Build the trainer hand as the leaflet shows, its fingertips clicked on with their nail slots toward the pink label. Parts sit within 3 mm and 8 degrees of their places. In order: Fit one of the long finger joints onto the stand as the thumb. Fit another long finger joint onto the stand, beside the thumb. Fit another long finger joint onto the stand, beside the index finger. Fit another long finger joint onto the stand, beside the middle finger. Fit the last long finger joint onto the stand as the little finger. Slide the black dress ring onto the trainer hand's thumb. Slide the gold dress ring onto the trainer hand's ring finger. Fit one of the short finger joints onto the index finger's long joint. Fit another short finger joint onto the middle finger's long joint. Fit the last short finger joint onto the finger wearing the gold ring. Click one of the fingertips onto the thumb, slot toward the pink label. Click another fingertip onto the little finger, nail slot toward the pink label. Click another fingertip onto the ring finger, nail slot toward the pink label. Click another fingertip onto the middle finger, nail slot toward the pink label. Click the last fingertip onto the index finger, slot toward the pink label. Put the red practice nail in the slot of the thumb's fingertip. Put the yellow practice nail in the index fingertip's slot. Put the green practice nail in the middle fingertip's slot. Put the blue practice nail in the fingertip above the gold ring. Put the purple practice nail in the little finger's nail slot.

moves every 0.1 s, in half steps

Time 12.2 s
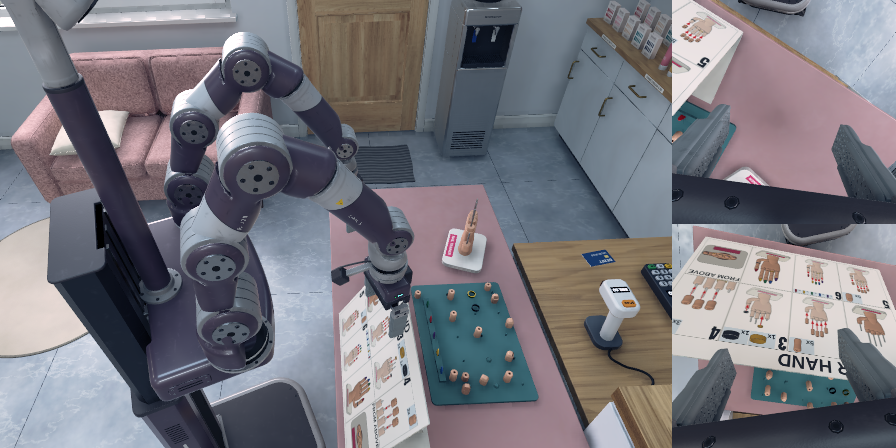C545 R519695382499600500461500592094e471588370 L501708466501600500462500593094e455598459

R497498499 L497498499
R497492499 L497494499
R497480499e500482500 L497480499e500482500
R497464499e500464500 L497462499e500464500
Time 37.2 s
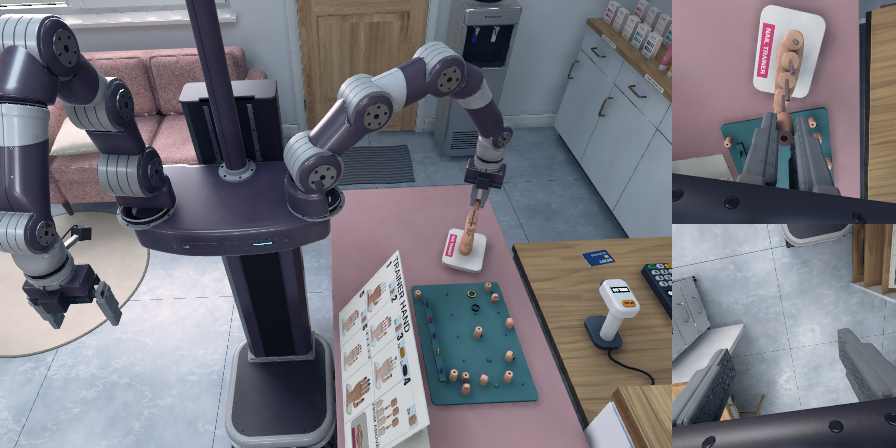C545 R383678368500600501600500505094e388571417 L593717486500600500594500466016e548609468

hold
hold
L497498499
hold
L497502499
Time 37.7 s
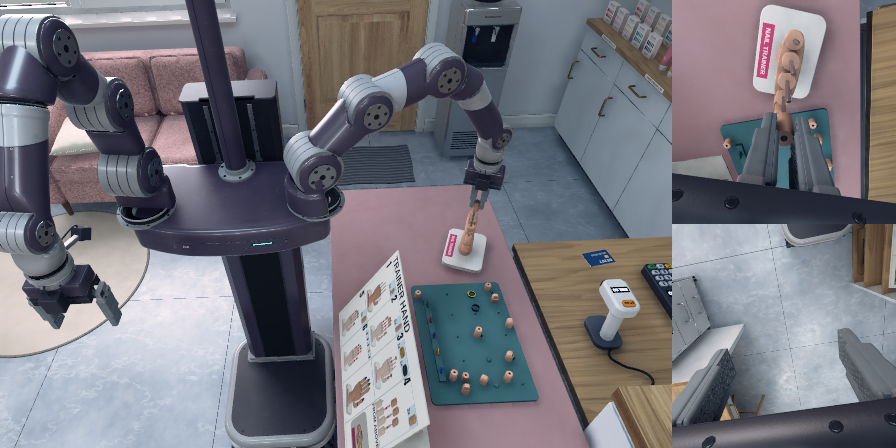C545 R383678368500600501600500505094e388571417 L593718486500600500594500466016e549610469

L497518499
L497536499
L500548500
L500554500
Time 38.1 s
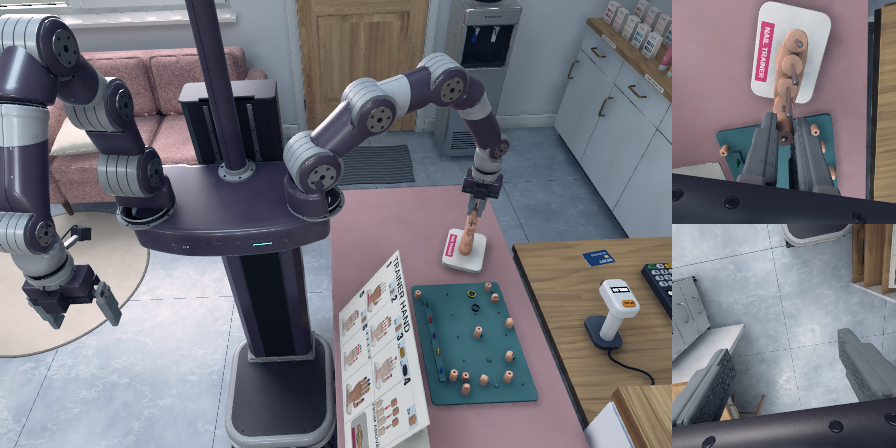C545 R383678368500600501600500505094e388571417 L593727486500600500594500466016e551615469

L498544501
L498534501
L500518500
L500504500500500500514
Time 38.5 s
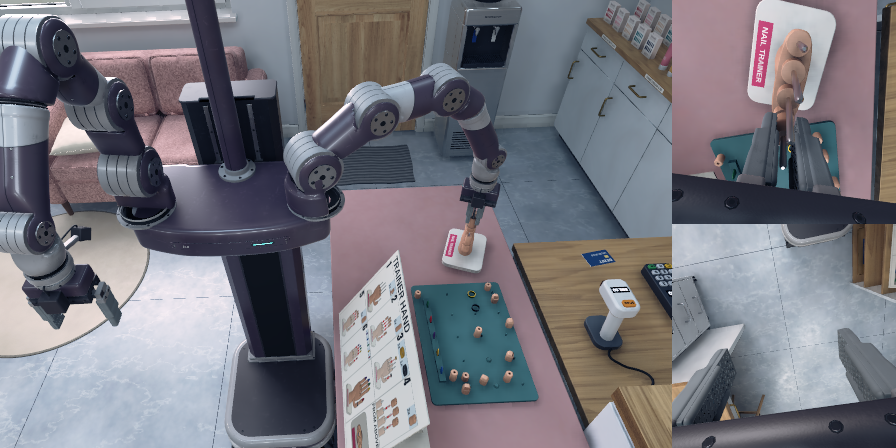C545 R383678368500600501600500505094e388571417 L593733486500600500594500466021e553621470

L498498501500500500512
L497498499
hold
hold
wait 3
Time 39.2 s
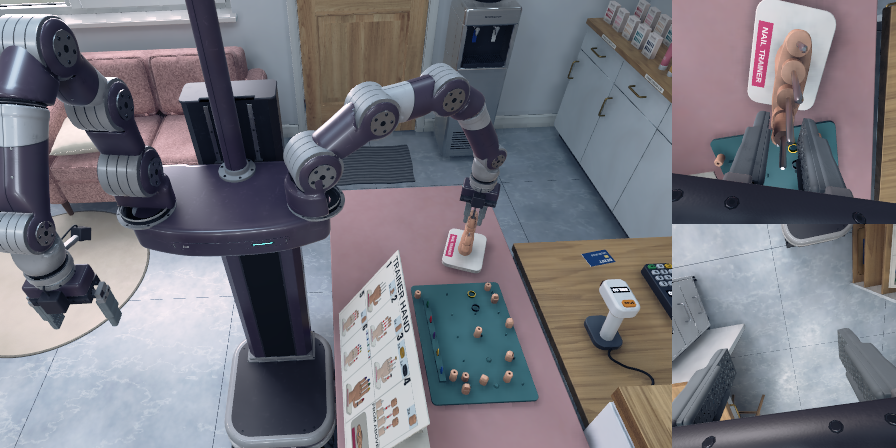C545 R383678368500600501600500505094e388571417 L593733486500600500594500466028e553621470

L497476499
L497454499
L500434500
L499428498
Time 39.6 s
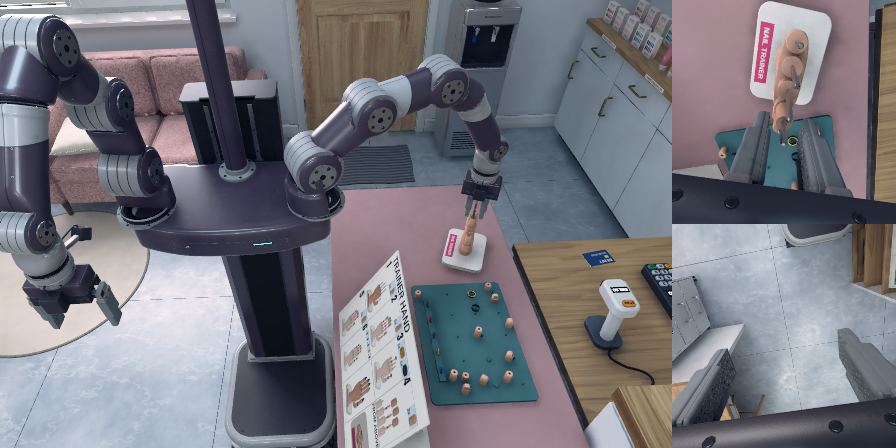C545 R383678368500600501600500505094e388571417 L593725486500600500594500466028e551615469

L497440490
L498464481
L496496464
L496522446
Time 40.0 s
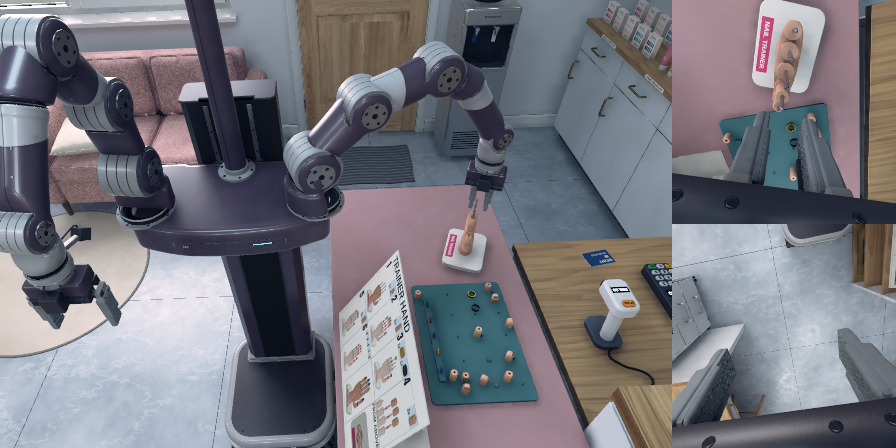C545 R383678368500600501600500505094e388571417 L593717482500600500594500466028e549608466

L494542427
L493554412
L491558404
L490560402
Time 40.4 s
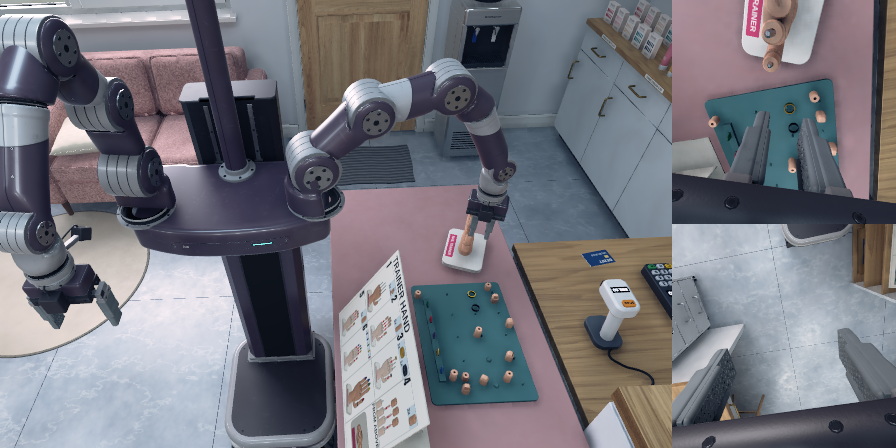C545 R383678368500600501600500505094e388571417 L592728464500600500594500466028e553614456

L492560406
L491560404499500498503
L493560403
L494560405
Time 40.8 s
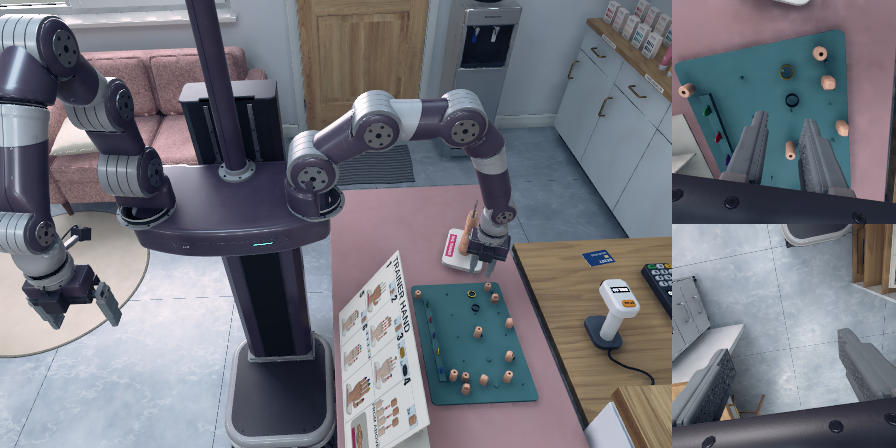C545 R383678368500600501600500505094e388571417 L591742442500600500594500466031e558624442

L492560406
L493560408
L496552422
L495548436
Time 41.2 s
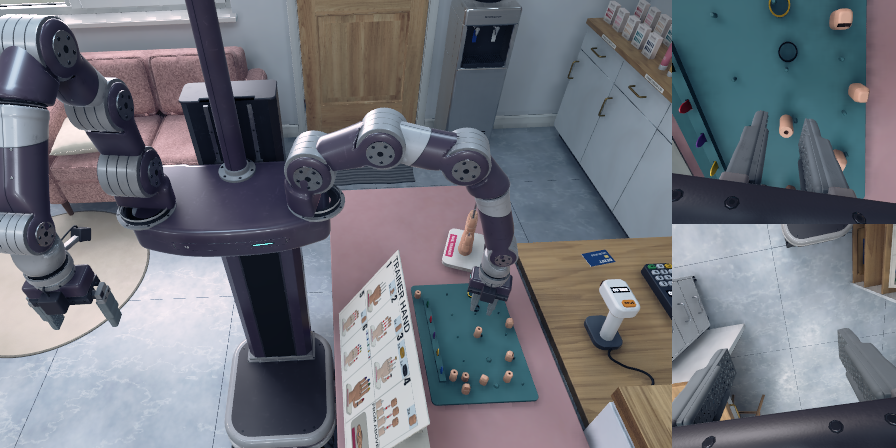C545 R383678368500600501600500505094e388571417 L590756423500600500594500466031e559636429

L497538461
L497530484
L497516495
L500502500500500500500
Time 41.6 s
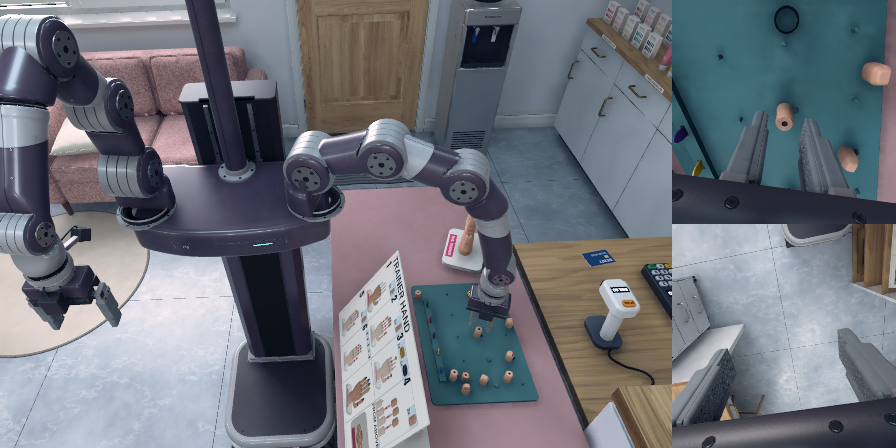C545 R383678368500600501600500505094e388571417 L589762417500600500594500466031e559643425

hold
L498498501
hold
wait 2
L499496503
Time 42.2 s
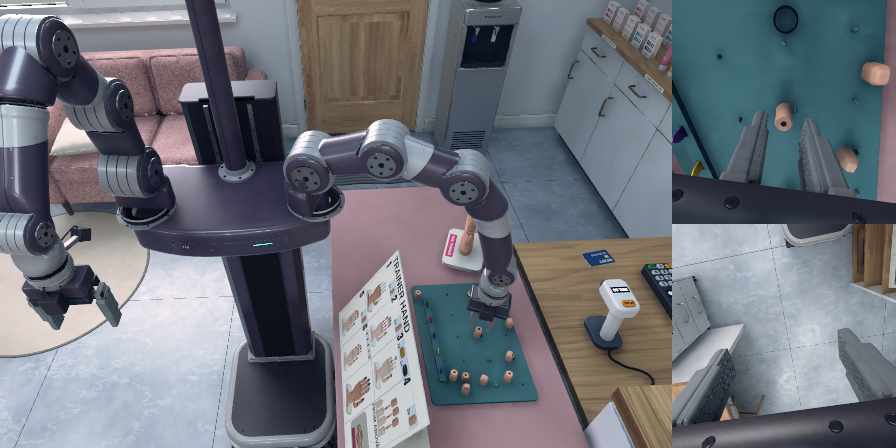C545 R383678368500600501600500505094e388571417 L589763417500600500594500466031e559643425

hold
hold
hold
L497512499
L497524499
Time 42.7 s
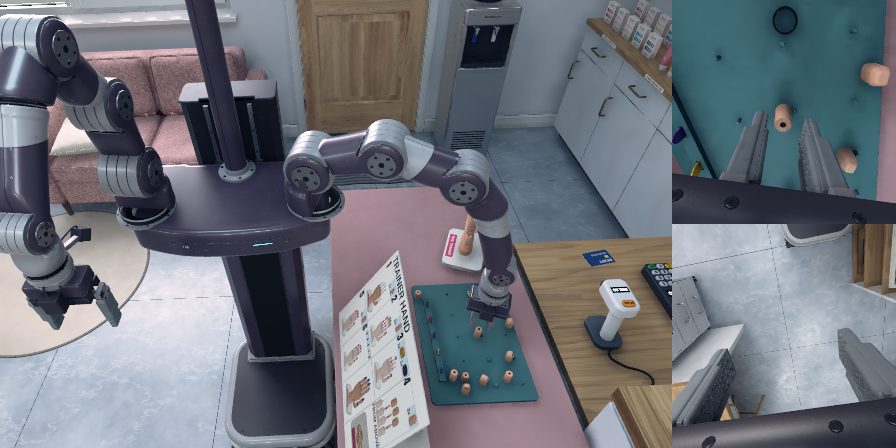C545 R383678368500600501600500505094e388571417 L589764417500600500594500466031e559644425

L497528499
L498524501
L496514502
hold
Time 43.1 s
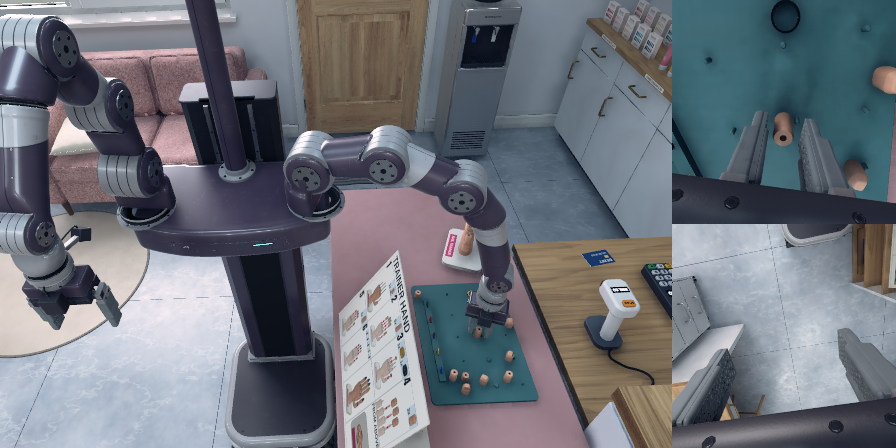C545 R383678368500600501600500505094e388571417 L589769417500600500594501466031e559649425

hold
hold
L498498501500500500470
hold
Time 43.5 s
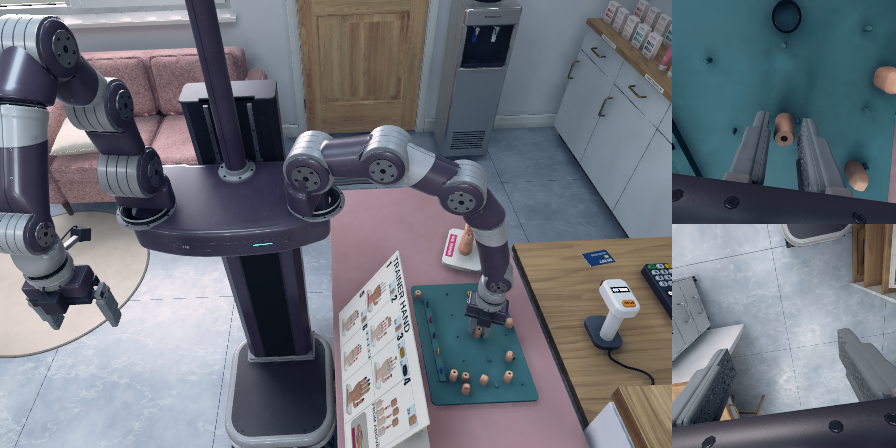C545 R383678368500600501600500505094e388571417 L589769417500600500594500466016e559649425

hold
hold
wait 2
L498476501
L500454504
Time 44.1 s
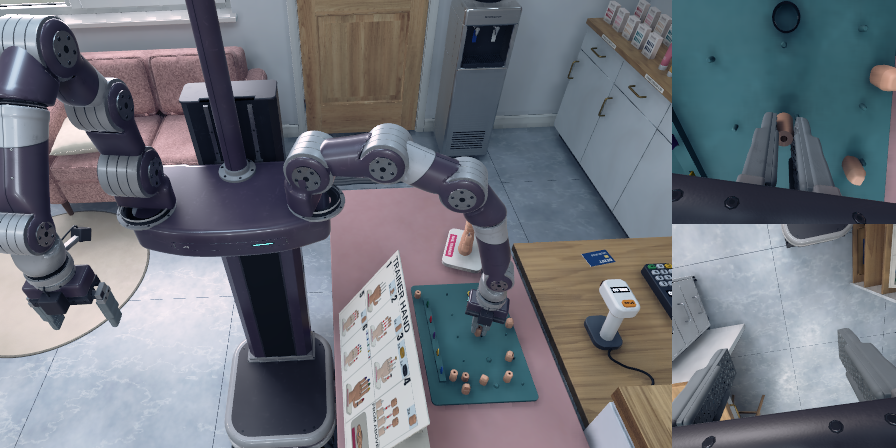C545 R383678368500600501600500505094e388571417 L589766417500600500594500466016e559647425

L501434520
L501420539
L501412557500500500500
L503410570
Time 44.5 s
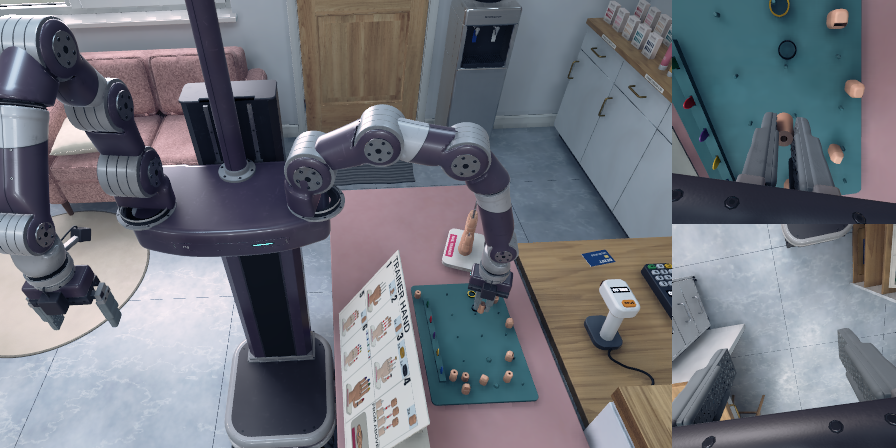C545 R383678368500600501600500505094e388571417 L590751424501600500594499466016e558631430

L504410573
L504412573
L505410575
L505414575
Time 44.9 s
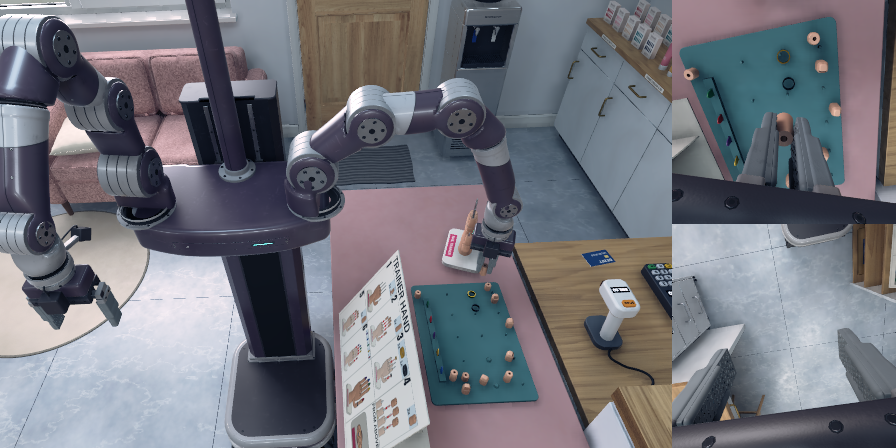C545 R383678368500600501600500505094e388571417 L591729443501600500594499466016e554615442

L504420582
L503428589
L507442597
L509454605
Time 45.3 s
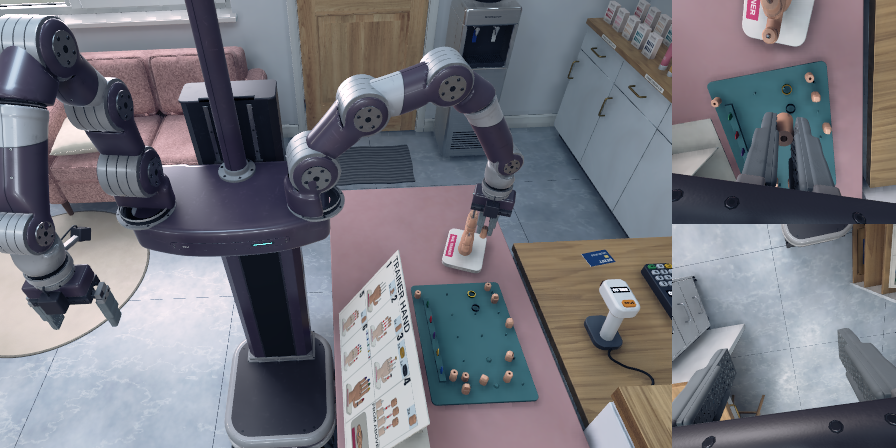C545 R383678368500600501600500505094e388571417 L593715463500600500594500466016e549605453

L508470609
L506484608500500500500
L507494597
L505498580
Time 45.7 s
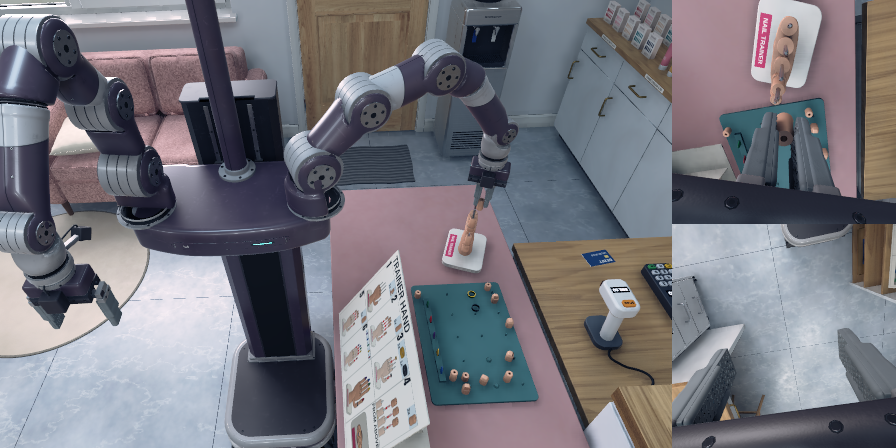C545 R383678368500600501600500505094e388571417 L594713484500600499594500467016e547607466

L502500559
L501498539
L500498518
L499498507
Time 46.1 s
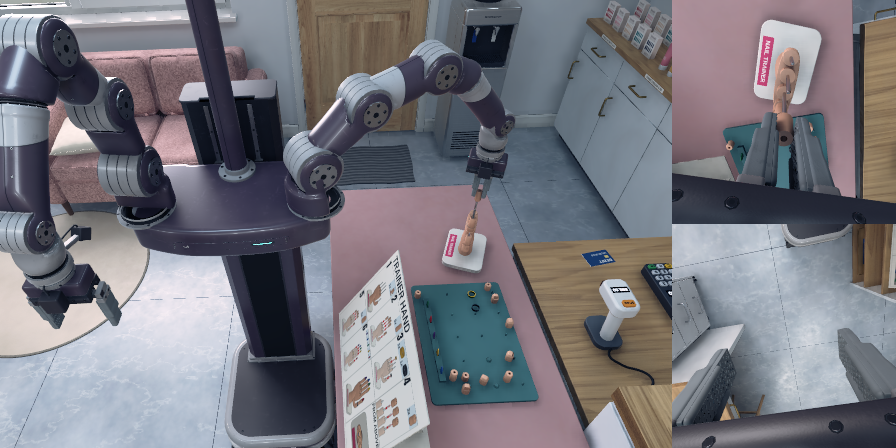C545 R383678368500600501600500505094e388571417 L595713492500600500594500466016e547609471

hold
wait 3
L498498496
hold
L498498496
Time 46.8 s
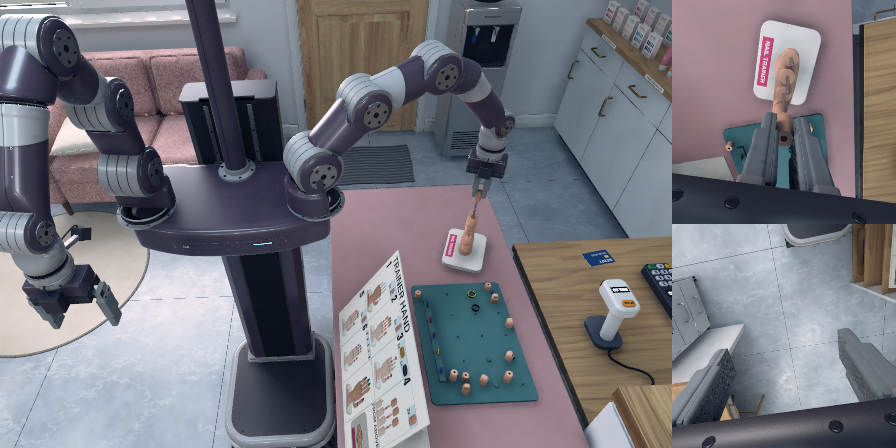C545 R383678368500600501600500505094e388571417 L595713492500600500594500466016e547609471

hold
hold
hold
L498502501
L499508503
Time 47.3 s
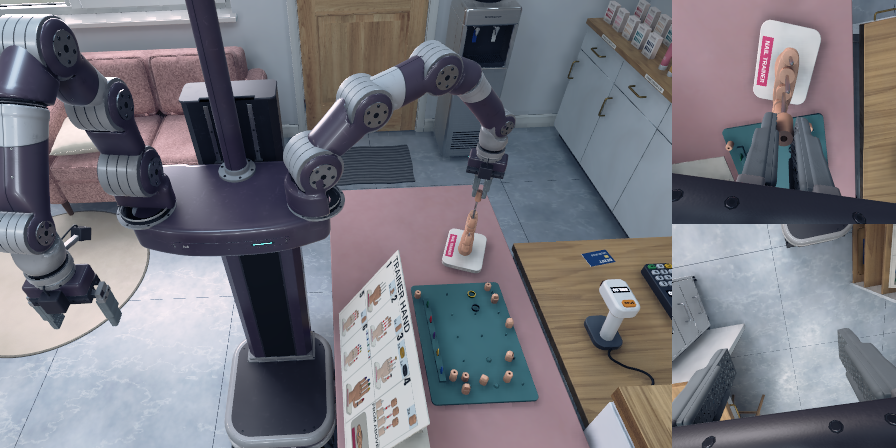C545 R383678368500600501600500505094e388571417 L595713492500600500594500466016e547609471

L498510501
L496508497
L496508497
L497508499
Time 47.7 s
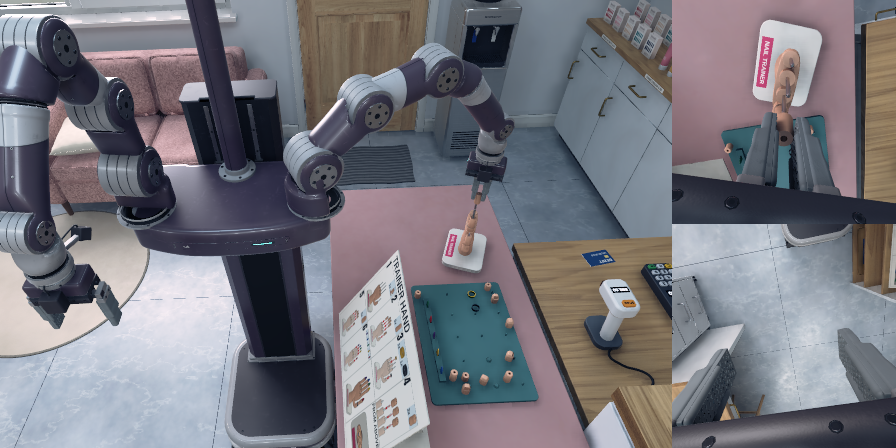C545 R383678368500600501600500505094e388571417 L595716492500600500594500466016e548611471

hold
hold
hold
L497518499
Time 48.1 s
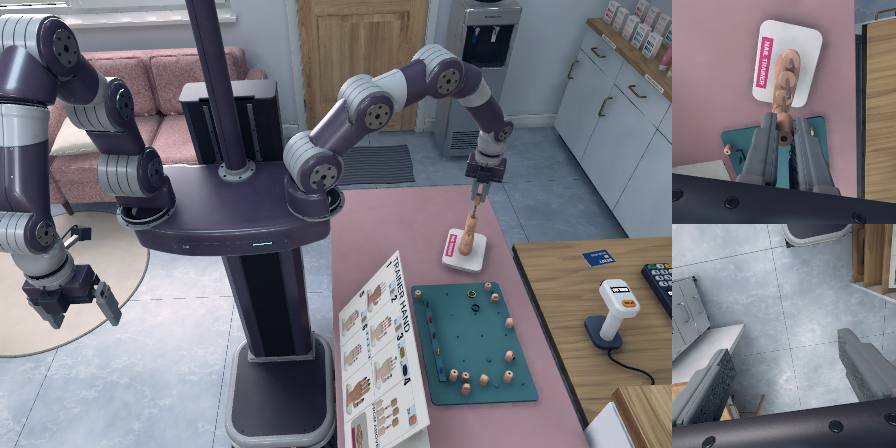C545 R383678368500600501600500505094e388571417 L595717492500600500594500466016e548612471

L497538499
L500552500
L500554500
L498546501
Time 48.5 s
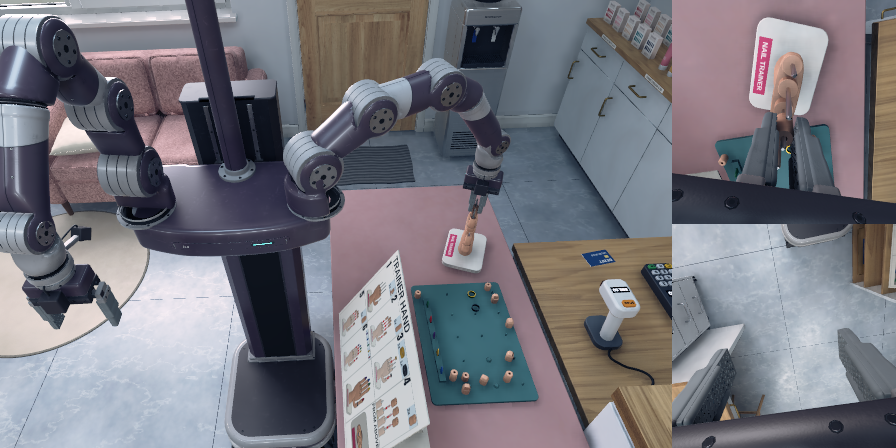C545 R383678368500600501600500505094e388571417 L595728492499600499594500466016e551620473

L498532501
L498518501
L497504499502500499514
L497498499500500500511
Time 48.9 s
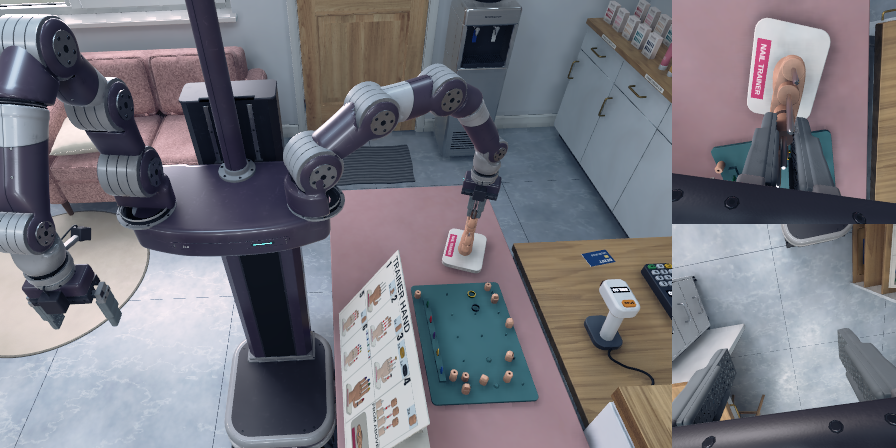C545 R383678368500600501600500505094e388571417 L595732492500600500594500466016e552623473

hold
hold
hold
hold
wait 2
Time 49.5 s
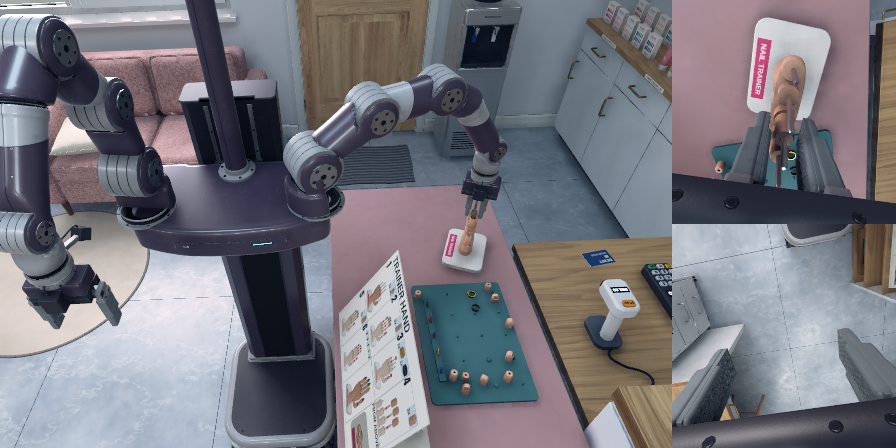C545 R383678368500600501600500505094e388571417 L595732492500600500594500466027e552623473

L499476498
L499452498
L497432499
L498424496
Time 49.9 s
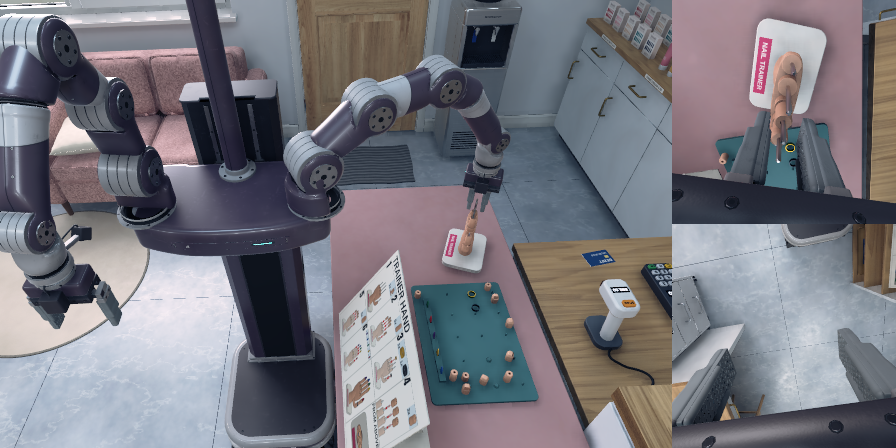C545 R383678368500600501600500505094e388571417 L595723492500600500594500466027e550616472

L499438480
L500458460
L503482432
L504498407
